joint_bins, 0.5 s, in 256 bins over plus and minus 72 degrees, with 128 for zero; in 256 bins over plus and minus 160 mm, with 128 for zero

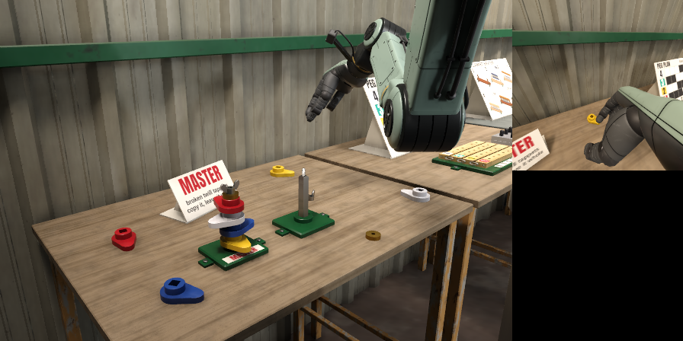R joints 32 16 99 29 -75 13, 664 -186 232, 28 49 -82, 87 -50 0, 29, tips 19 22 148, 20 89 150, 8 52 90, -13 49 80. Torso joints 785. Base. Camera -238 414 427, 86 -42 -31, -44 -90 -3

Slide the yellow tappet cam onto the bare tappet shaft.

111 141 92 84 168 185 65 128 128 128 128 128 128 128 128 128 128 128 128 128 128 128 128
